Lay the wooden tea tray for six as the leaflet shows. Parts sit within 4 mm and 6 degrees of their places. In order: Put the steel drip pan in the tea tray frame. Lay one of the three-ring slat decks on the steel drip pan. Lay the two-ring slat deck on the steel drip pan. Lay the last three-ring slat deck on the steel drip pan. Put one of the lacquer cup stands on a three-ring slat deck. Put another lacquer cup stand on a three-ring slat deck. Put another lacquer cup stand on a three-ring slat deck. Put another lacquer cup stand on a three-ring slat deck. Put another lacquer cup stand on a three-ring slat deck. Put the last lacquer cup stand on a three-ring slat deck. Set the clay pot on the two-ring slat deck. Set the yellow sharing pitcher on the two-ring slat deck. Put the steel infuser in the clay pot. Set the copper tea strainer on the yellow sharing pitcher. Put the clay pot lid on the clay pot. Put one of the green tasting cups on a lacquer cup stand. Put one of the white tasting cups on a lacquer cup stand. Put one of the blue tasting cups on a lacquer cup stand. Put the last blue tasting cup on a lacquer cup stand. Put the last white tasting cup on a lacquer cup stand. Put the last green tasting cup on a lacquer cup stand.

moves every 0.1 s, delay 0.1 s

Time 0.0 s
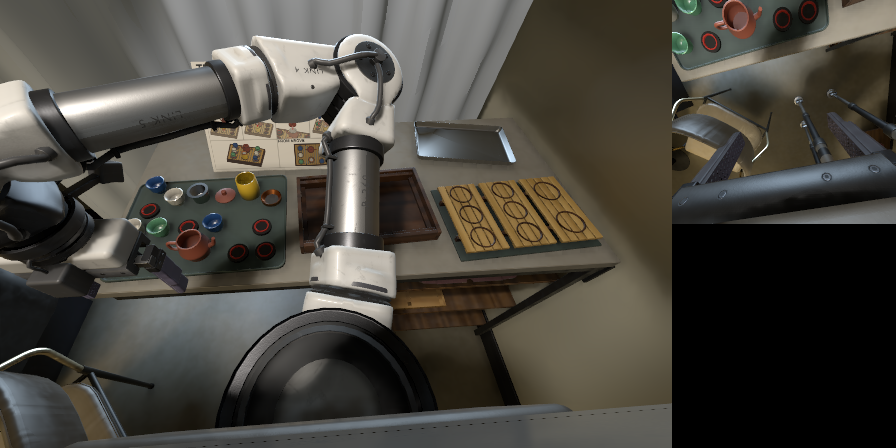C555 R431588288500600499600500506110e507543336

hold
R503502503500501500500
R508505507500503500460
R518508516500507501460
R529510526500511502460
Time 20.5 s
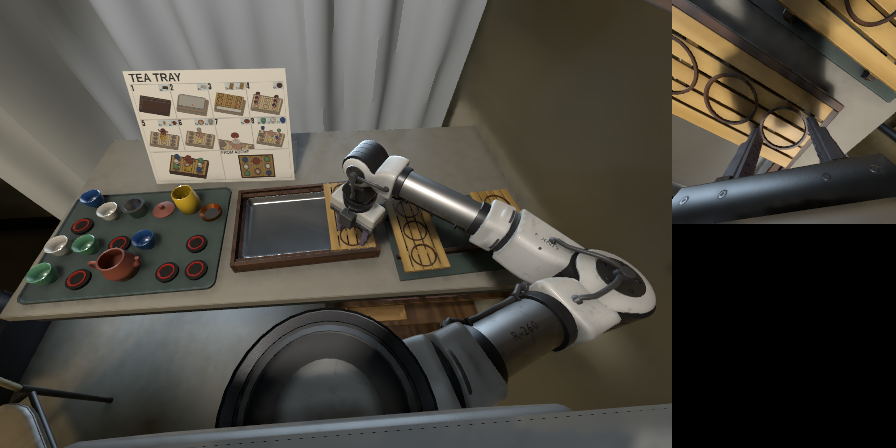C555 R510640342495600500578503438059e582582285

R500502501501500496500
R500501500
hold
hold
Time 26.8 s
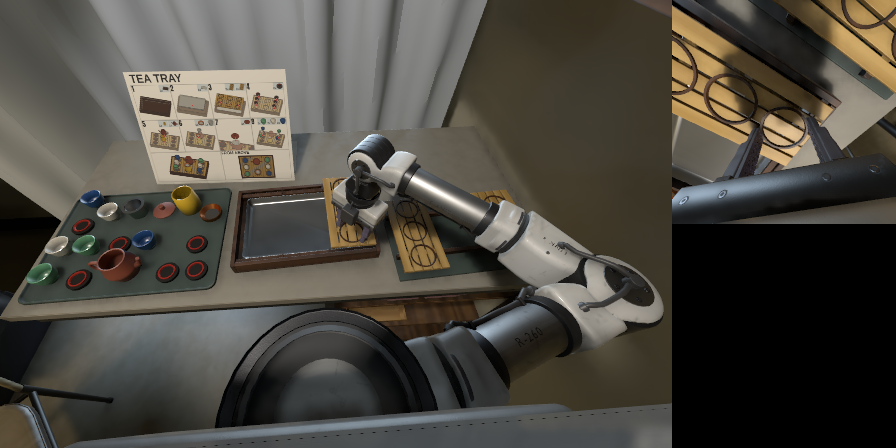C555 R510636343490599502578509438059e583583282

R499507500
R500506500501500500500
R501505499
R500504498
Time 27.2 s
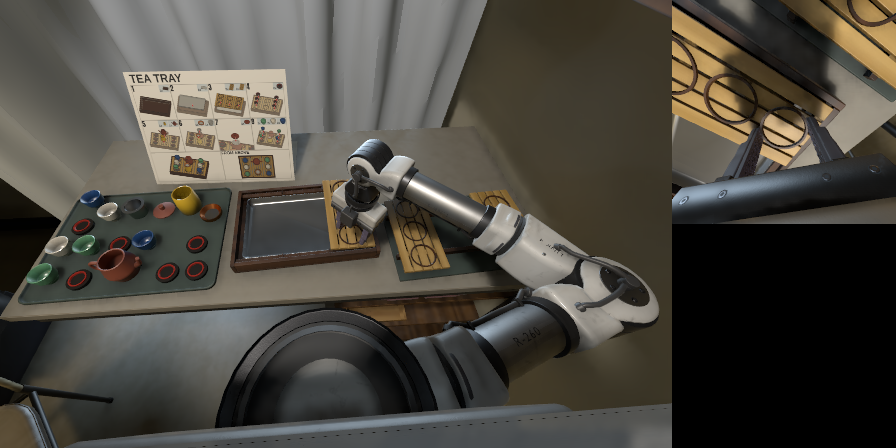C555 R509639343490599502578509438059e583584282

R500502498499500500500
R500501499
R501501500498500500500
R501501500498500500500
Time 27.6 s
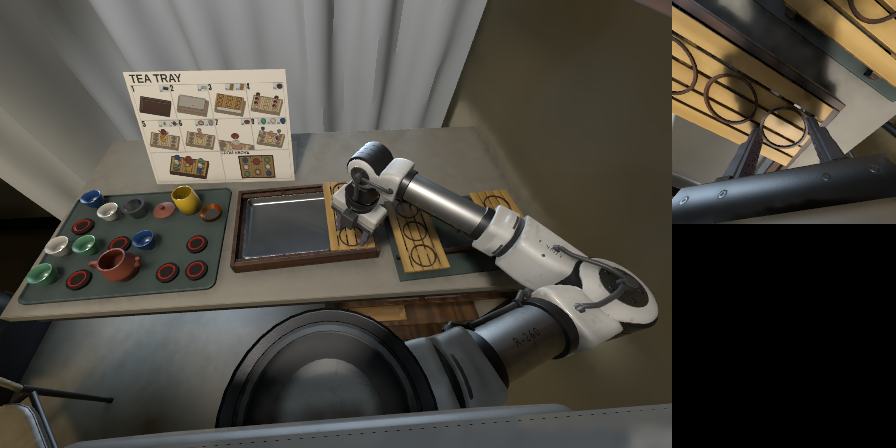C555 R509640342490600501578508438059e583584282

R501501500498500499500
R501501501
R501502501500500498500
R501502501501500497500
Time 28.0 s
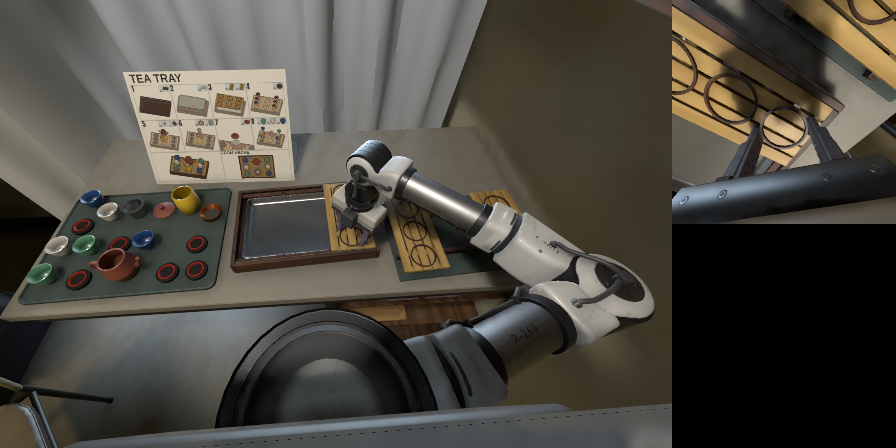C555 R510640342491600498578506438059e583584283

R500502500501500496500
R499502500501500496500
R499502500
hold
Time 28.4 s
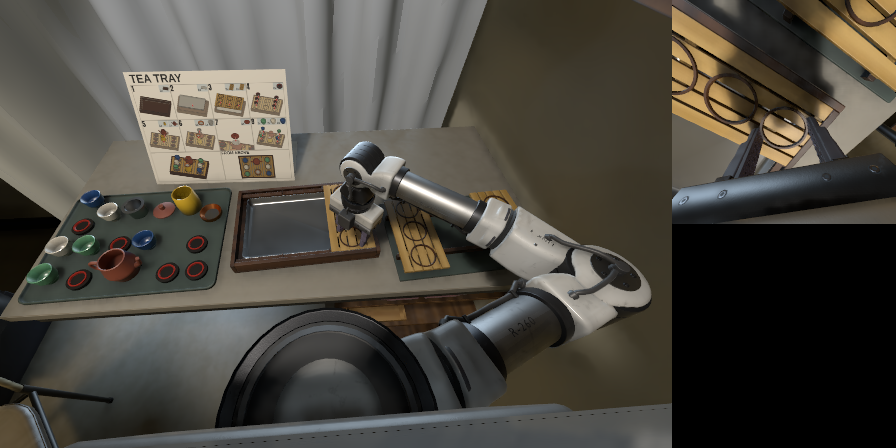C555 R510641342497600499578502438059e582582286

hold
R500500500
R500500500500500500510
hold
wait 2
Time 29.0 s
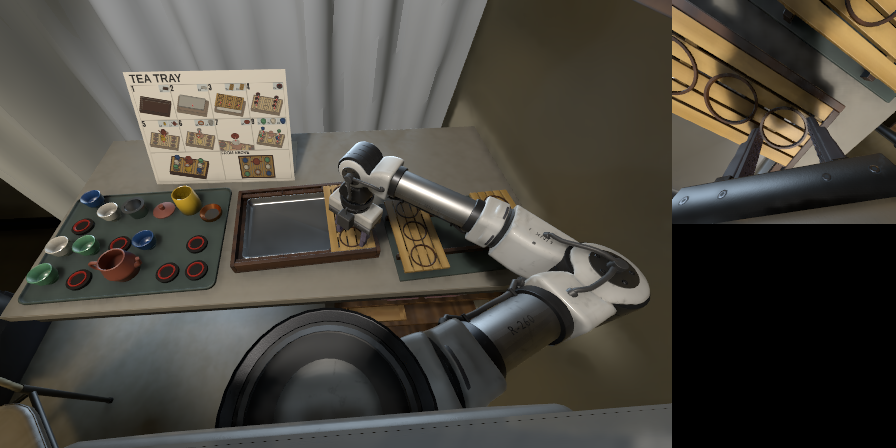C555 R510641342497600499578502438063e582582286

hold
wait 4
R500493500
R503486500
R517482500
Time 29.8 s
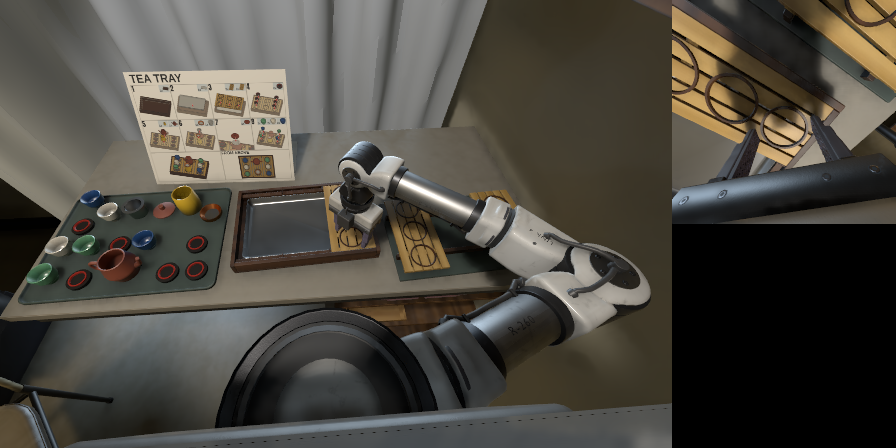C555 R510640342497600499578502438069e582582286

R532482500500500500509e509493477
R546485500
R553488500
R557491499500500499500
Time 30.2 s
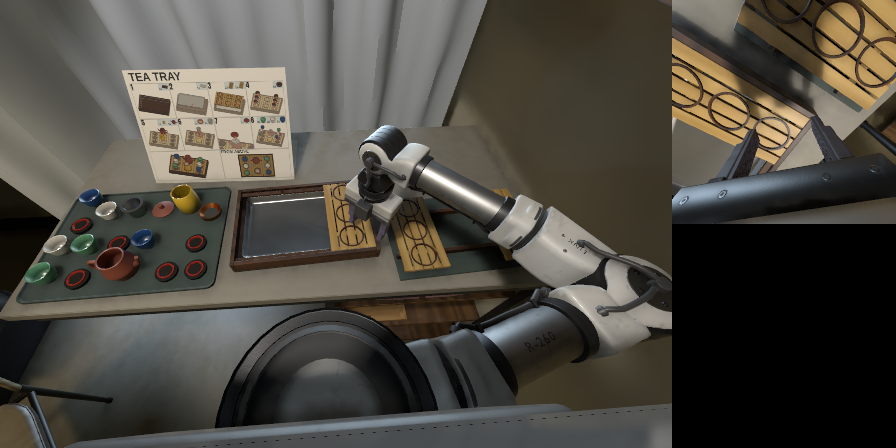C555 R521632343497600499578502438069e585577277

R558494500
R558496500
R558497500500500499500
R558498499
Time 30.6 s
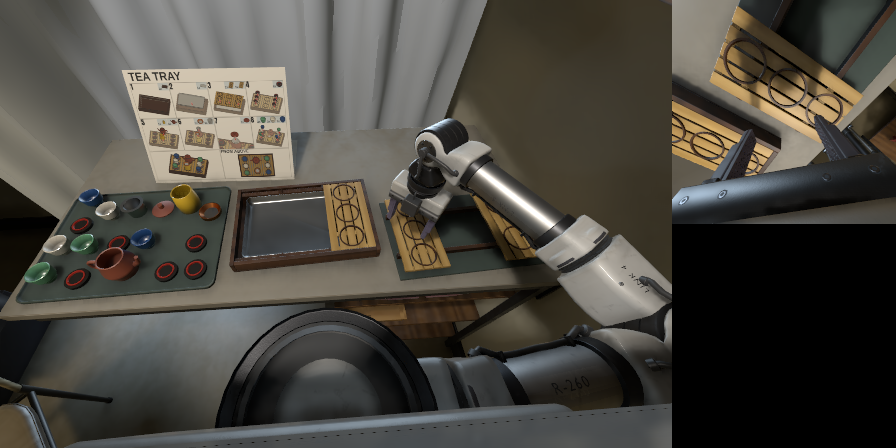C555 R548629342497600499578502438078e589575260

R559499499
R559500500500500499500
R558500500
R558501500e500503491
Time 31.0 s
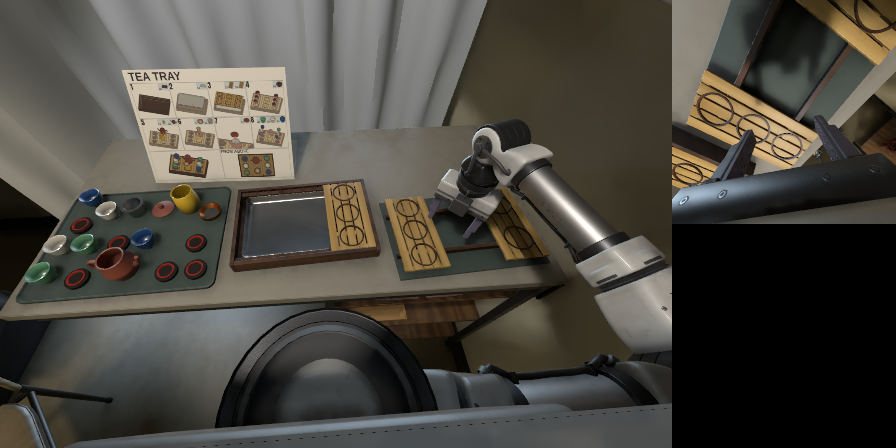C555 R569629342498600499578501438078e589574254

R558503500501500499500
R558505500
R557507500
R554510501500500498500
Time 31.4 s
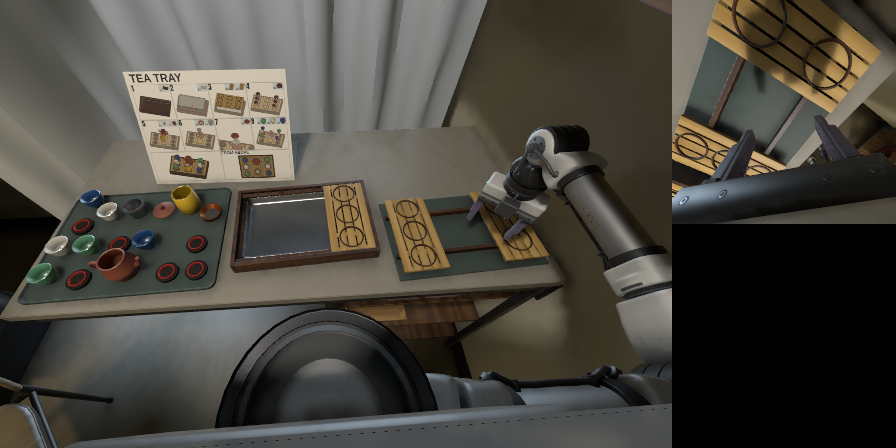C555 R596631342498600500578501438078e589576252

R549513501
R535514501
R520512501
R507508501
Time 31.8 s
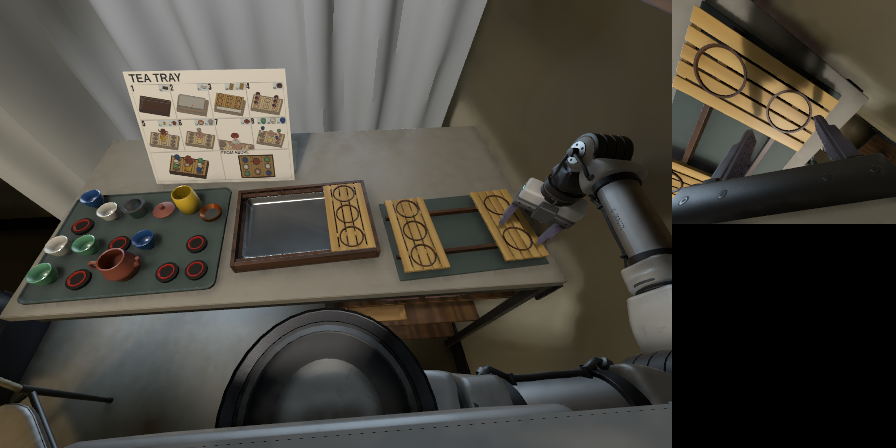C555 R613636341499600500578500438078e589577254

hold
R500500500
hold
R500501500
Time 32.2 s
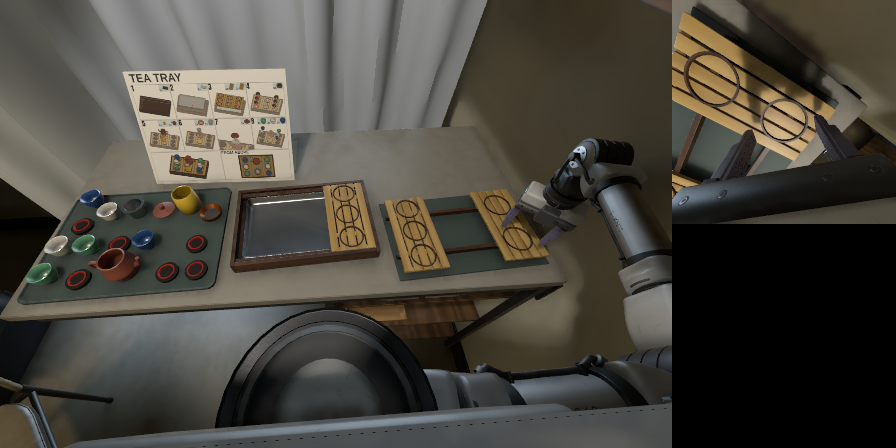C555 R615638342500600500578500438078e589578255

R500507500
R500513499
R500515499
R499513500
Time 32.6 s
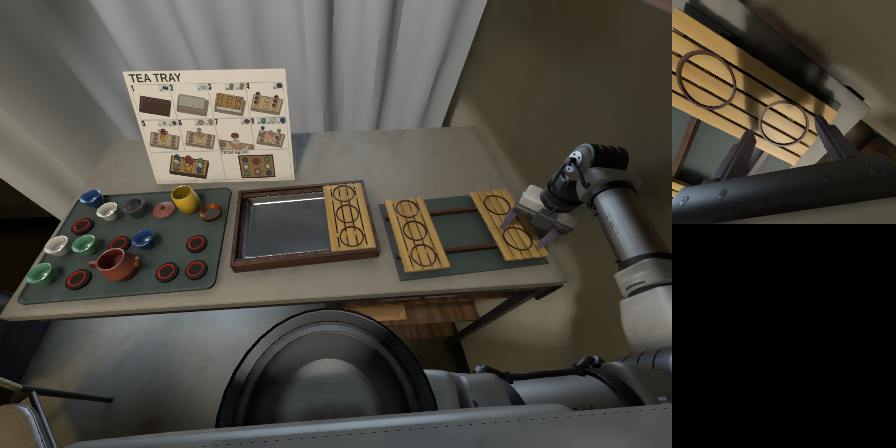C555 R615641341500600500578500438078e589579255

R499508500
R500503500
hold
R500501500500500500480
hold
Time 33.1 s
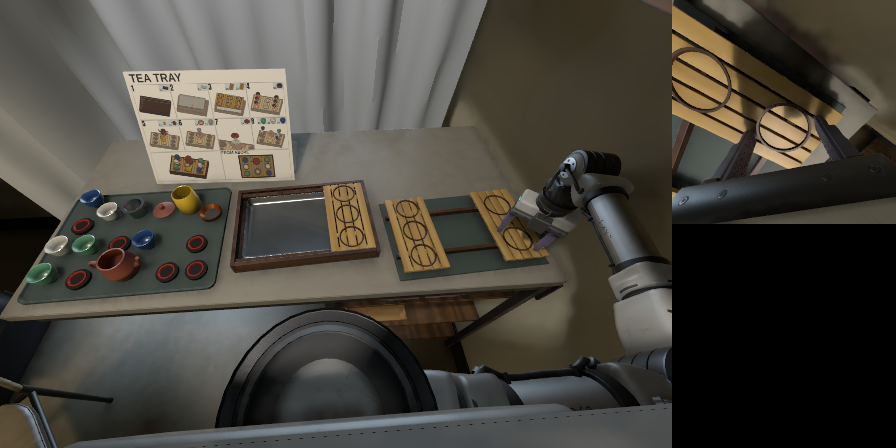C555 R614644341500600500578500438078e589581255

hold
hold
hold
hold
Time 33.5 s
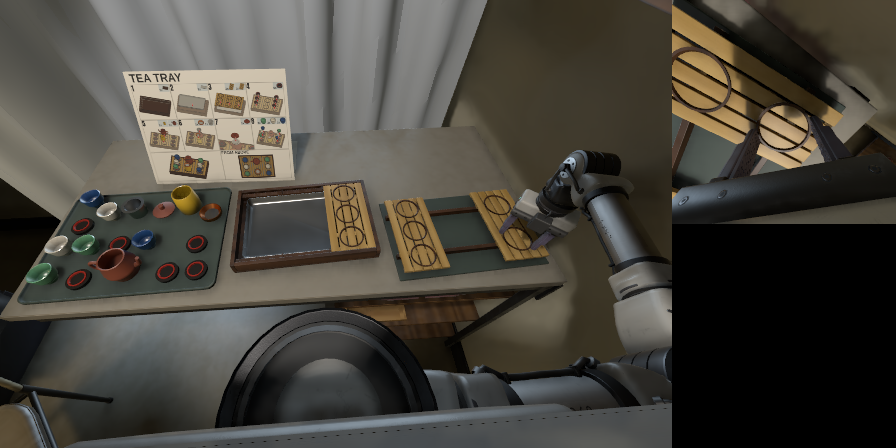C555 R614644341500600500578500438067e589581255

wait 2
R500494500
R499488500
R490482501
R477482500
R462484500500500501500e500499491
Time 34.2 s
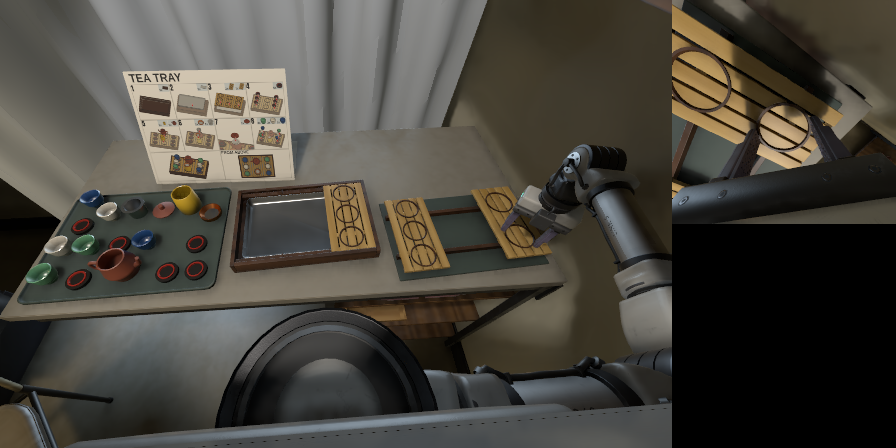C555 R613640341500600500578500438067e589579254

R451487500e500501491
R445490501501500501500e500501493
R444492501e500499498
R444494501501500502500e500499501
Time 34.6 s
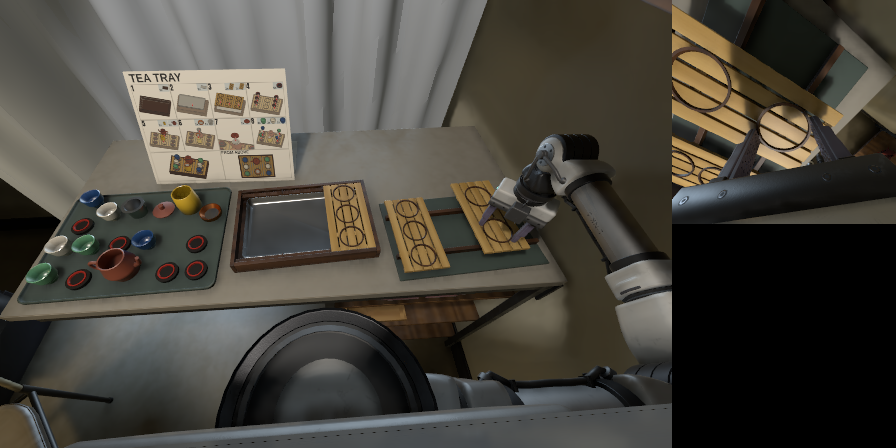C555 R592634342500600501578501438067e589578251

R444496501e500501504
R444497501
R443496501
R443498500500500501500
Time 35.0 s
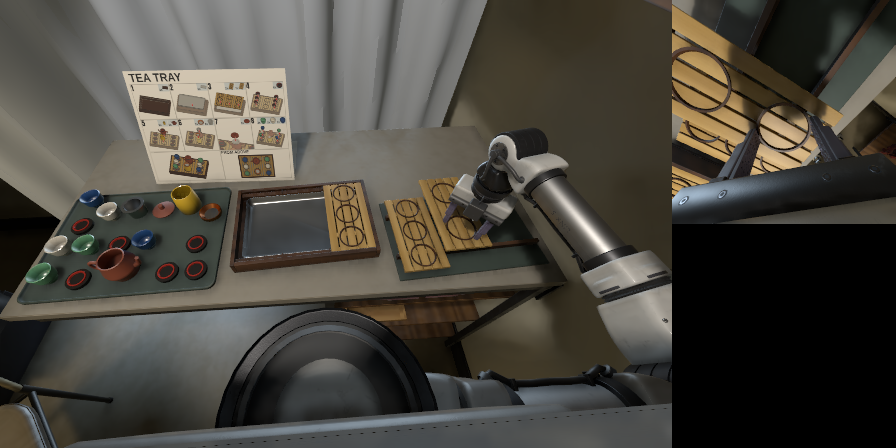C555 R569632342498600501578502438067e589577254

R444498501
R444499501501500502500
R444499501
R444499500e496503528
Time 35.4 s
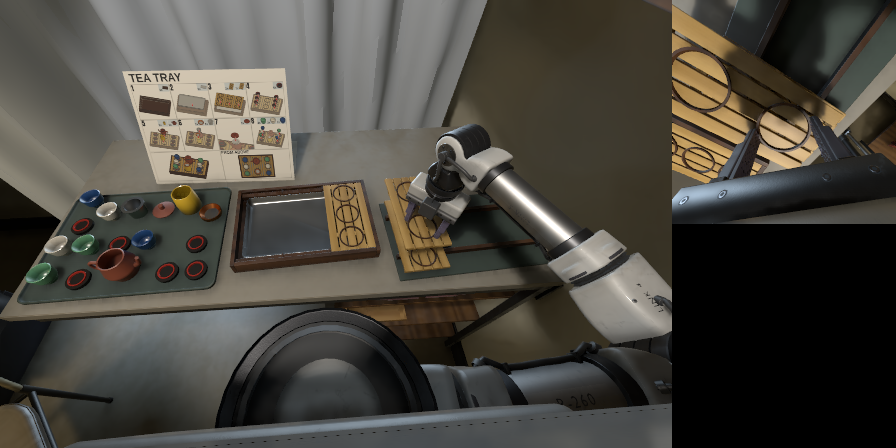C555 R545631343497600502578503438067e588577262

R444499501e495504532
R443500501500500501500
R443501501501500502500
R444502501
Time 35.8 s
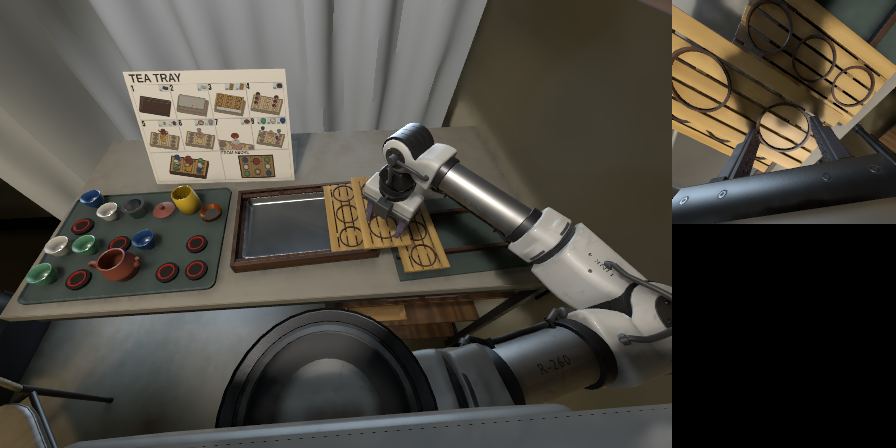C555 R525631343497600502578504438067e586578273

R444502501
R444502501
R444503501501500501500e477505545
R447505501
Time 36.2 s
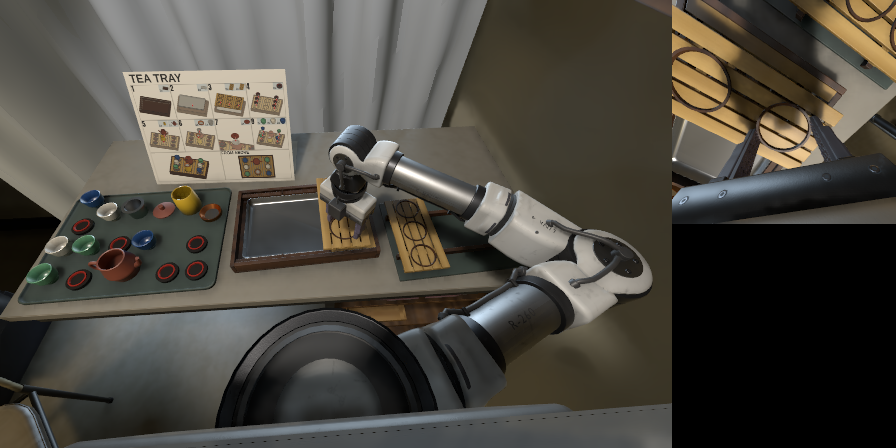C555 R502632343496600503578505437067e579578291

R452507500501500502500
R465507501
R479507501
R491505500
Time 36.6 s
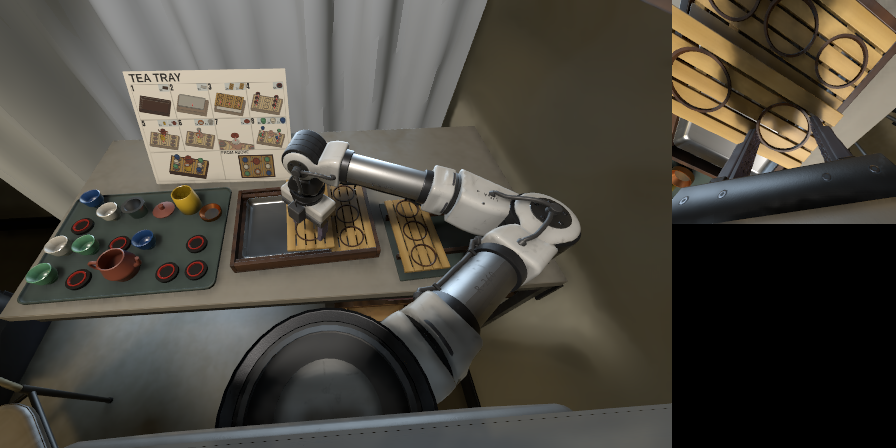C555 R483634344494600503578507437067e570580307

hold
hold
hold
R500502500
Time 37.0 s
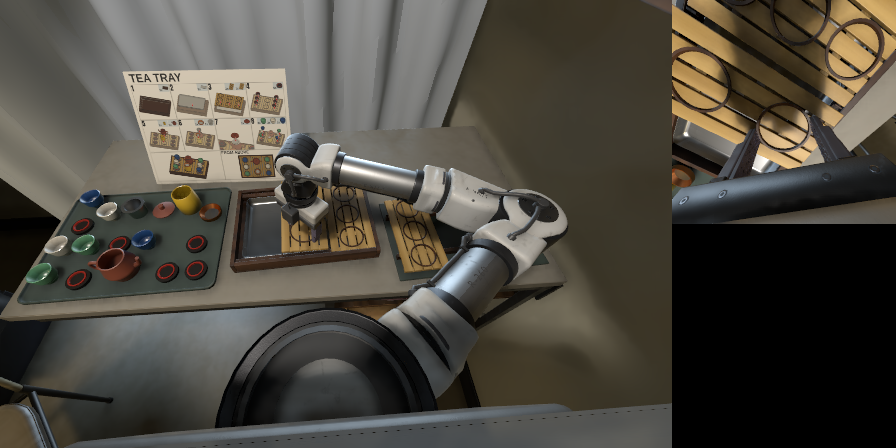C555 R480636344494600504578507437067e568581309

R500506500
R500507500
R500506500
R500504499
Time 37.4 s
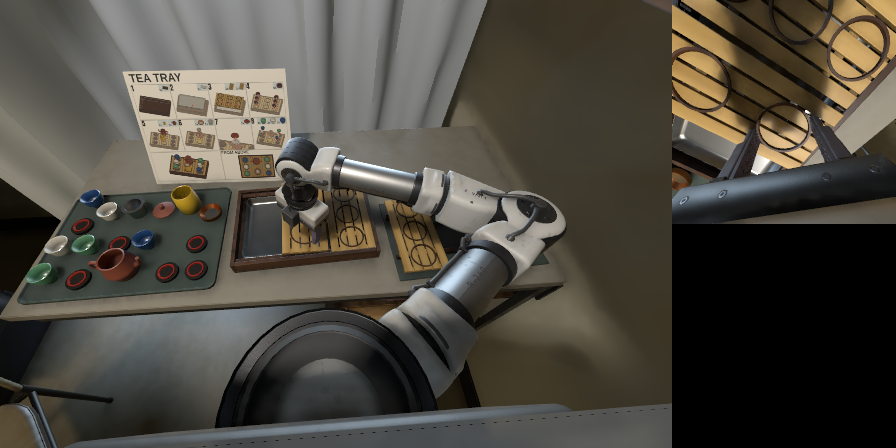C555 R480638344494600503578507438067e568582309

R500503498
R500502498499500500500
R500502499
R500502500498500500500
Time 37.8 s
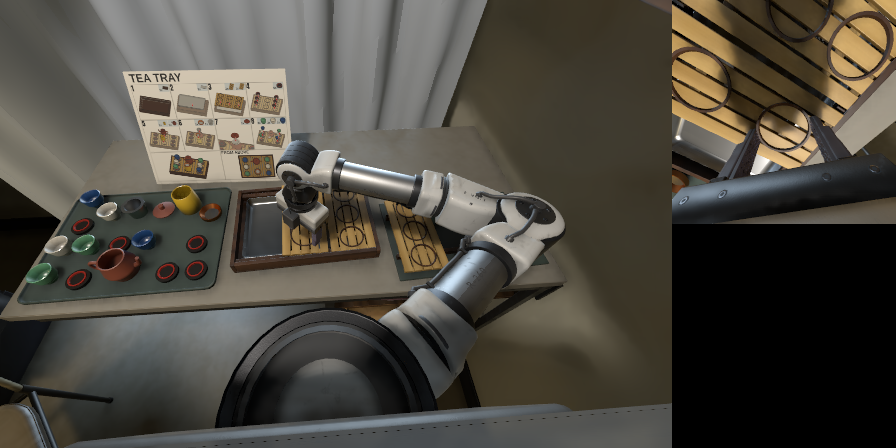C555 R480639343494600502578506438067e568582308

R500501500498500500500
R501501500498500500500
R502501500
R501502501500500498500
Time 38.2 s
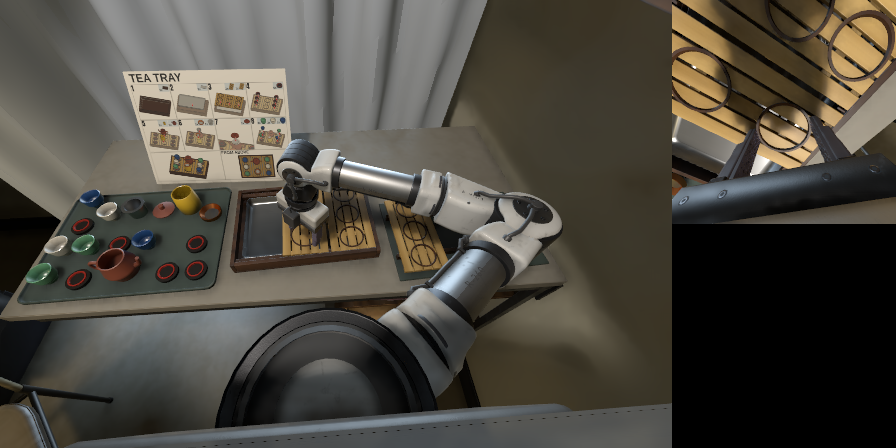C555 R481640343494600500578505437067e568583309

R500502501500500496500
R499502501501500495500
R500502500501500496500
R500501500
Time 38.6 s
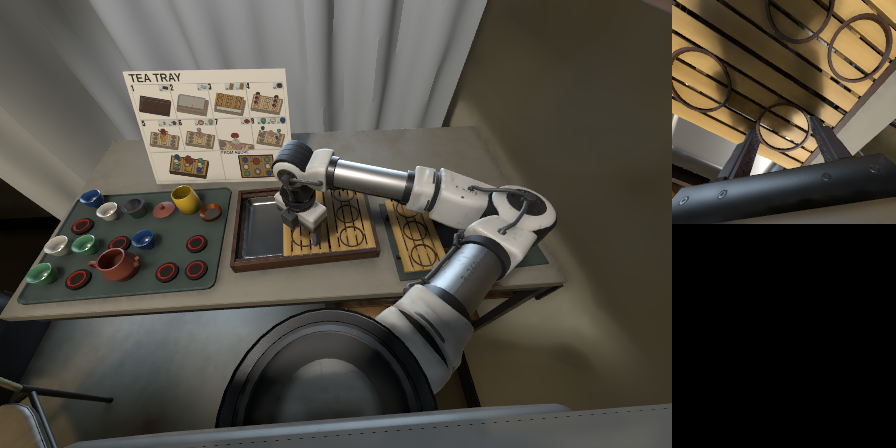C555 R481641343500600500578500437067e566581311

hold
hold
hold
R500499500500500500510
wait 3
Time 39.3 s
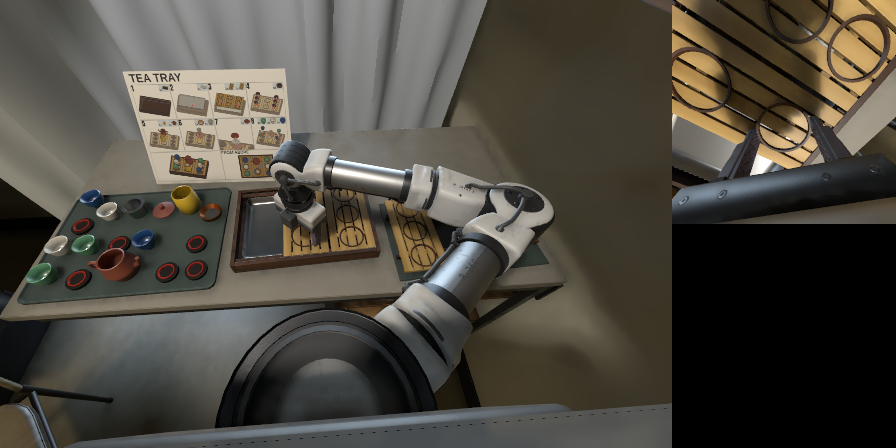C555 R481641343501600500578499437071e565581312

hold
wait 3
R500494500
R502489500500499500500
R512486498500497500500e508496491
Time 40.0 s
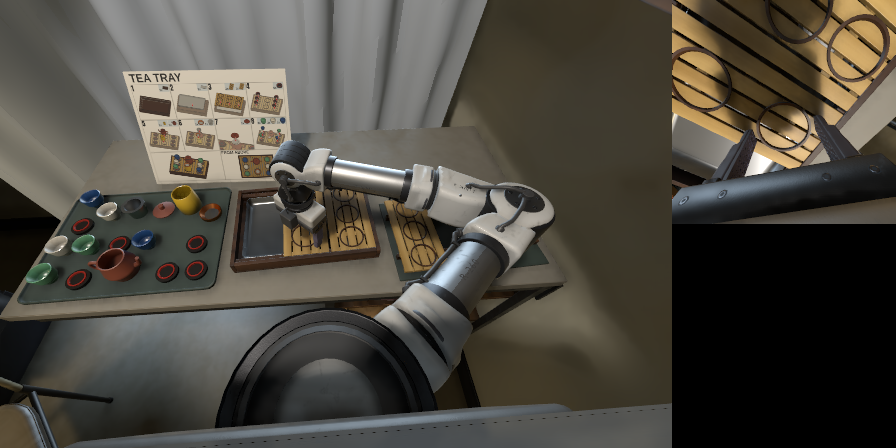C555 R481639343500600500578500438077e566579312

R524487495500495500493
R538488493500492500500
R548490492500490500500
R553493491500489500500
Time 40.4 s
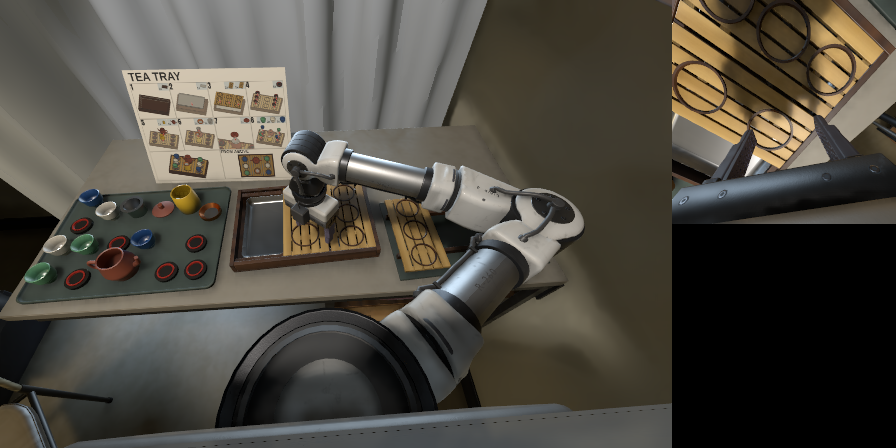C555 R490634342500600500582500443077e572577304

R553496490499489500500
R553498490499489499500
R553499490500489499500
R553500490500489499500
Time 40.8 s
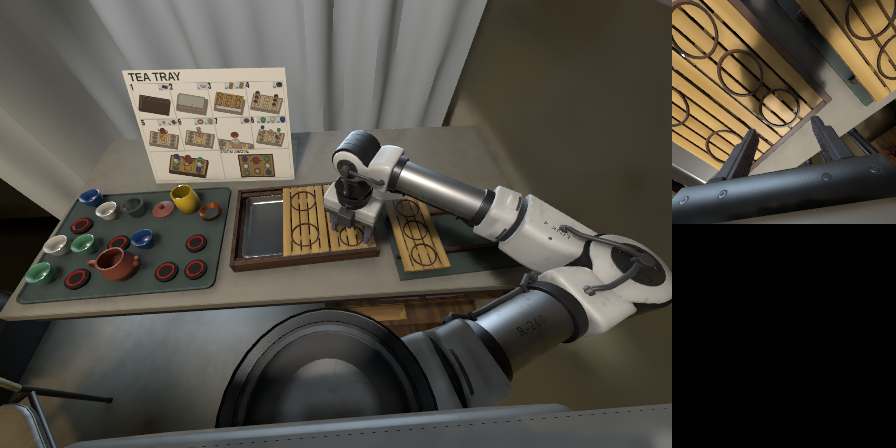C555 R514632337500600500591500459070e585575277

R554501491500489500500e510503451
R554502491499489500500e507504454
R553504491500489500500
R550506491500490499500
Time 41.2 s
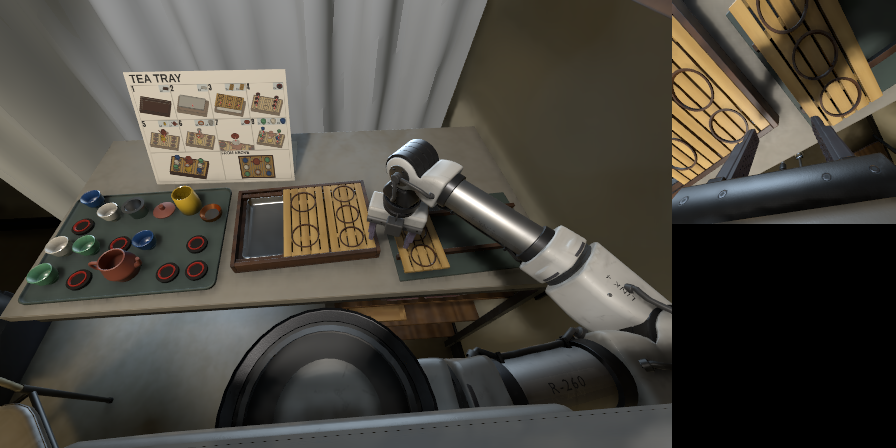C555 R536634333499600500596501473070e589578257

R544508492500491499500
R531509495500493499500
R519510497500496500500
R508506499500498500500
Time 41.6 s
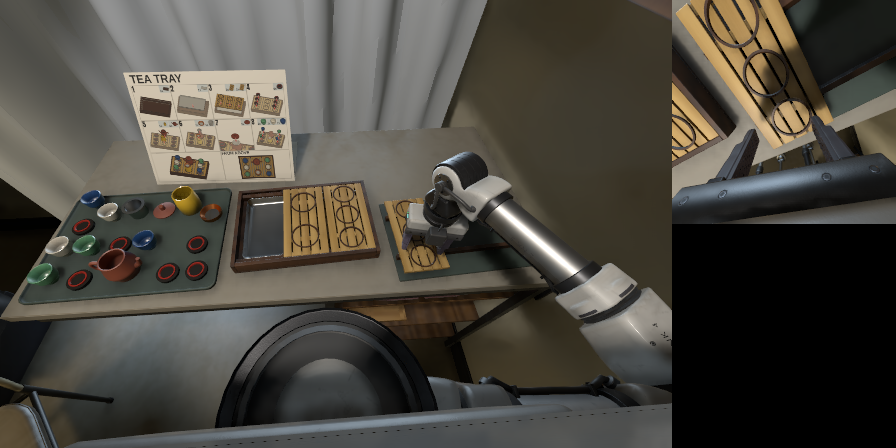C555 R551636331500600500599500484070e589578248

hold
hold
hold
hold
R499507500
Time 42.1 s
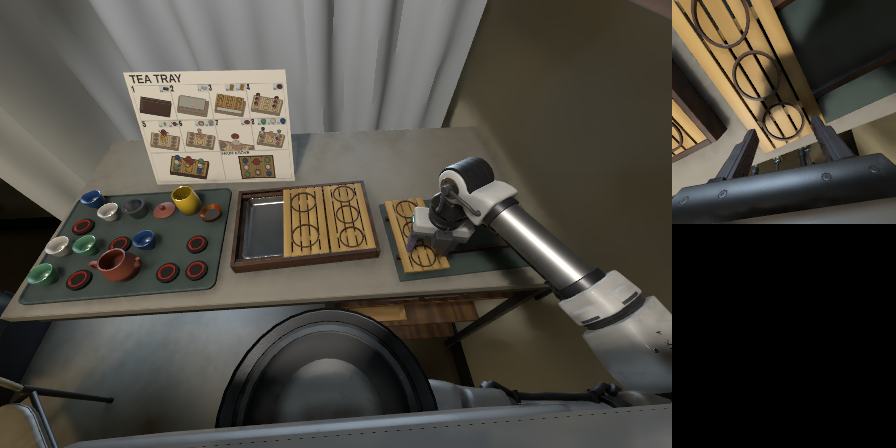C555 R553638330500600500599500486070e589579247

R499513500499500500500
R499515500
R500512500
R500508499
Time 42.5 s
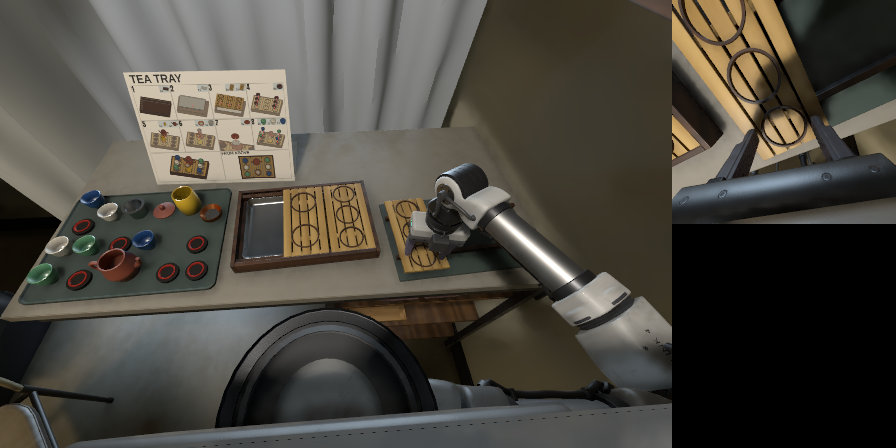C555 R553643330500600499599500486070e589580247

R500503500
hold
R500501500500500500480
R500501500
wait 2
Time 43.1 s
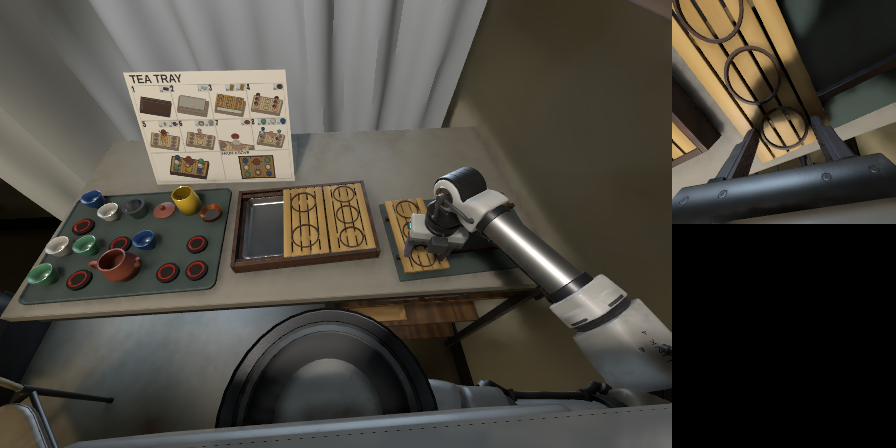C555 R553644330500600500599500486070e589581247

hold
hold
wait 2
R500494500e500502500
R499487500e500497502
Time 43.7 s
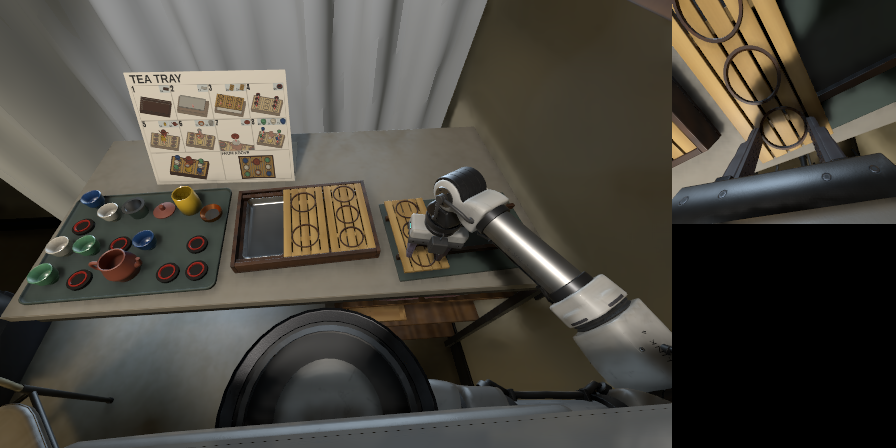C555 R553644330500600500599500486059e589581247

R491480501
R481478501501500499500
R465482502
R452487503501500499500
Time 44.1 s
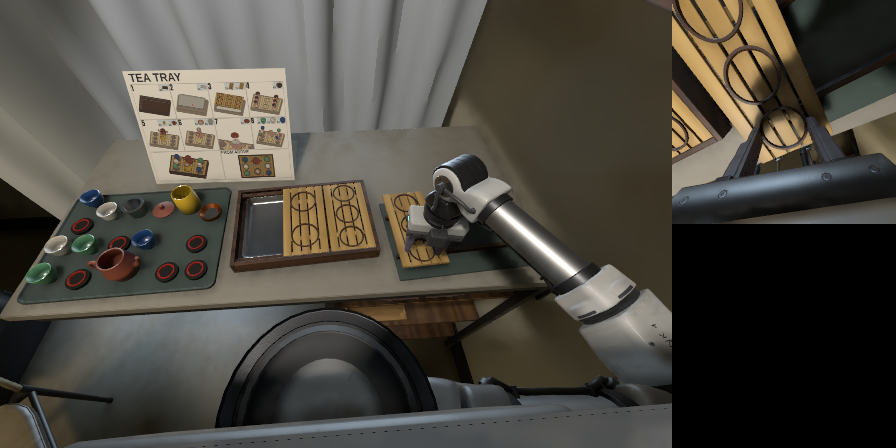C555 R548635330500600500599500485059e589577251

R444491503
R443494503501500500500e494500545
R443496503501500500500e492503548
R443497504
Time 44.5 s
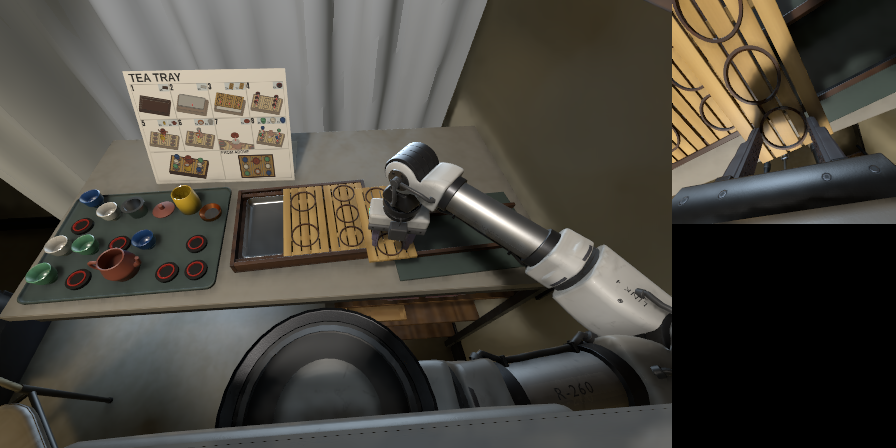C555 R528632332502600500599498485059e588576264

R443498503501499499500
R443499503
R443500503502500499500
R443500504e467501558
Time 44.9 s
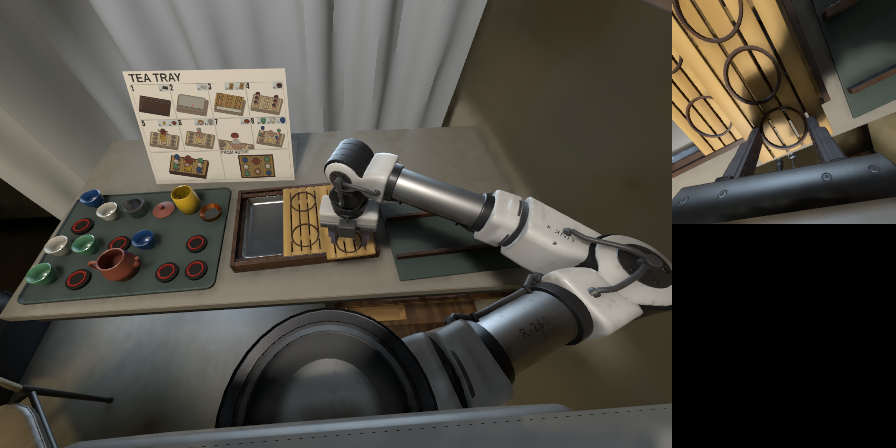C555 R505631333503600501599497486059e581575288

R443501504
R443502503501500500500
R443503503
R443503503
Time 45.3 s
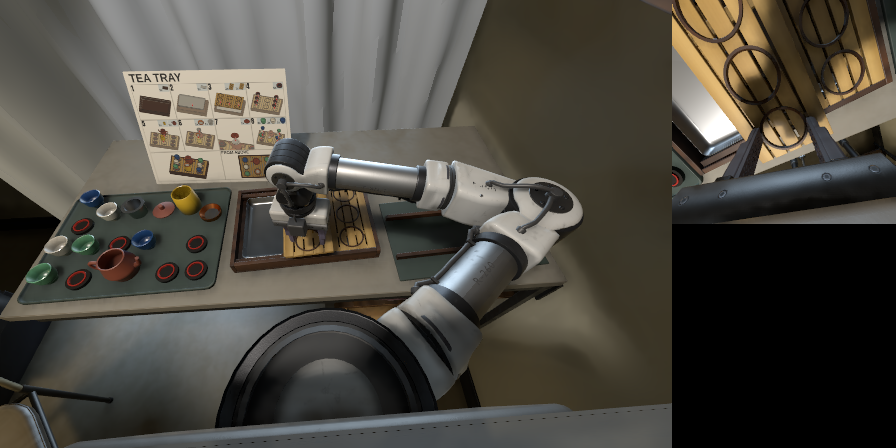C555 R481632334505600503599496485059e566574311

R446504503501499500500e451504539
R451506503e453505532
R463507502502500500500e465503522
R477507501501500500500e476502513
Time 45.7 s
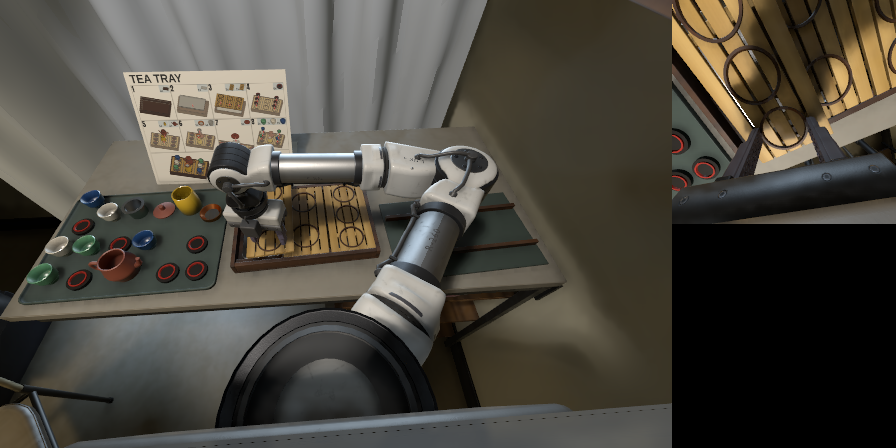C555 R459635336506600503599495486059e546576328

R490503501e491504505
Re498503501
hold
hold
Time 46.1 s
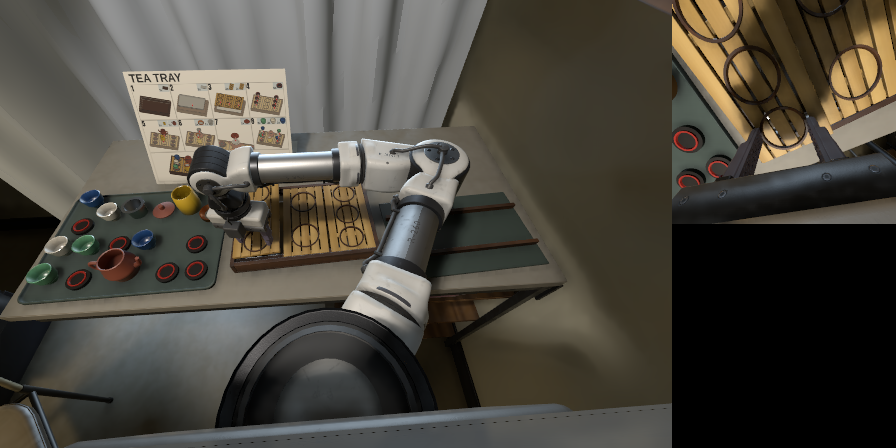C555 R453636336506600504599495486059e540577332

R501504500
R502507500
R501508500
R500506500
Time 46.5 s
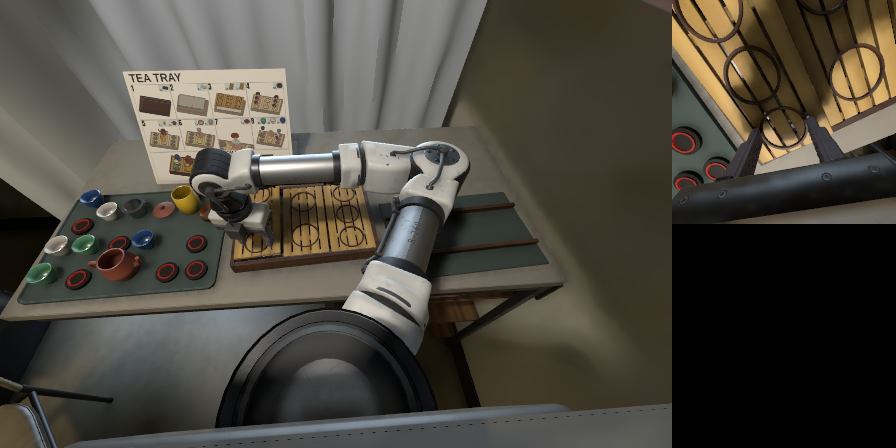C555 R453637336506600504599495486059e540577331

R500505499
R501503498
R501502498
R500501499499501500500
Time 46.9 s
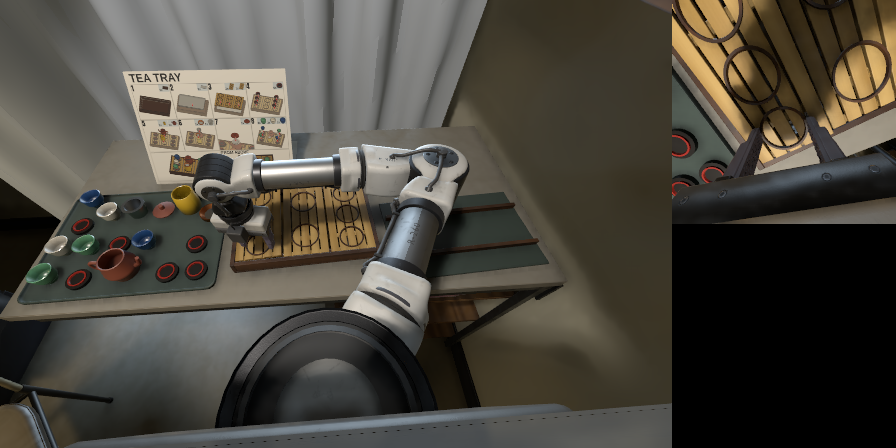C555 R453639336506600504599495486059e540578331

R500501499498500500500
R499501500498500500500
R498501500498500500500
hold
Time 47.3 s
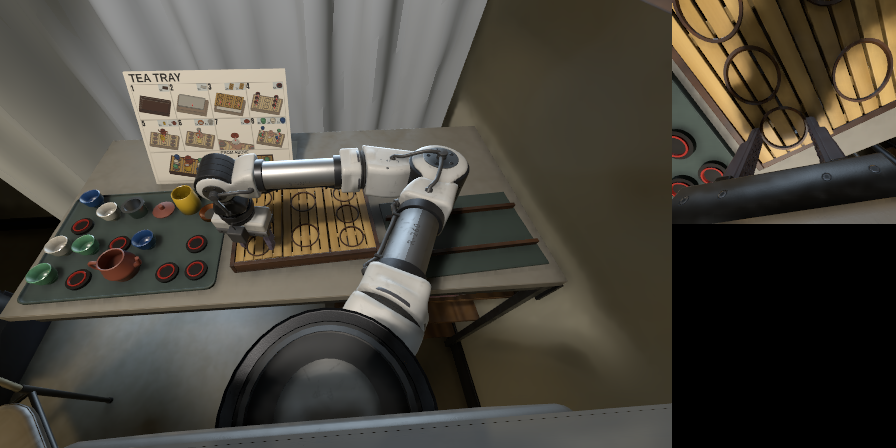C555 R453640336506600502599495485059e540579331

R499501500500500502500
R500502500500500504500
R501502500500500504500
R501502501500500503500
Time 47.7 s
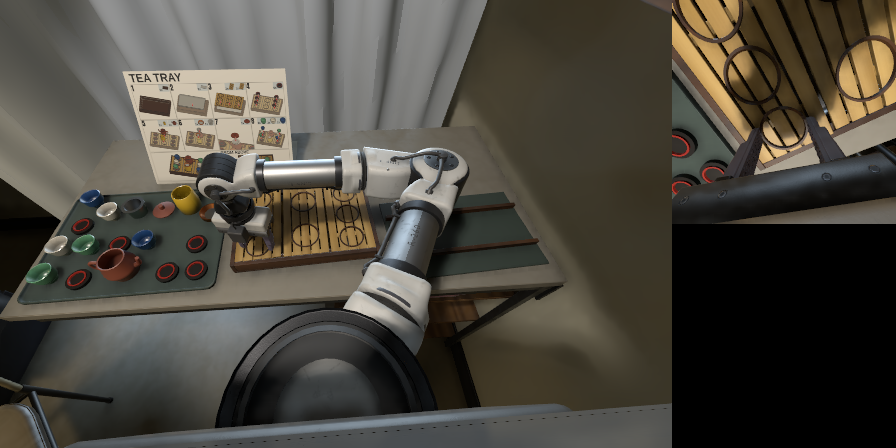C555 R453641336502600500599498486059e542581330

hold
hold
hold
hold
R500500500500500500510
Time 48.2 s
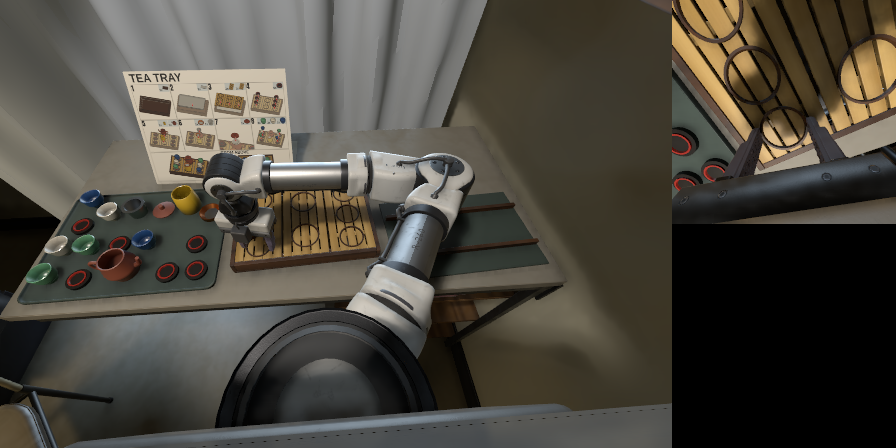C555 R453641336500600500599500486059e543581330

hold
hold
hold
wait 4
R500494500
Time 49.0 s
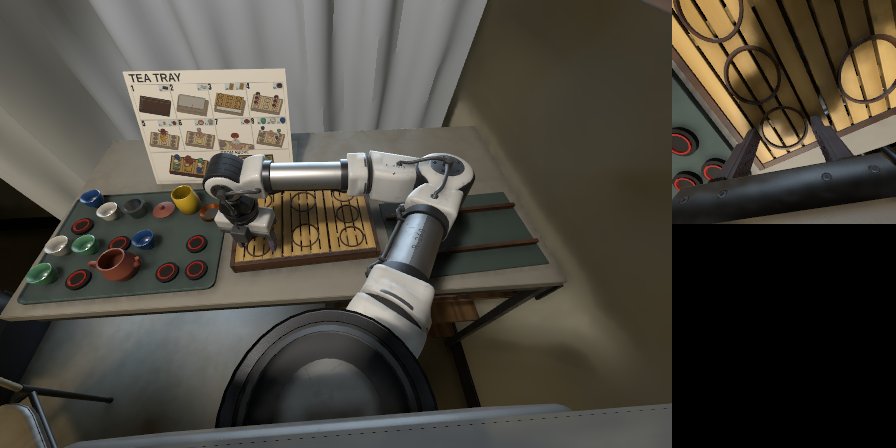C555 R453641336500600500599500486069e543581330

R500488501500499500500
R499485502500494500500
R498486502500488500500
R497489503500484500500
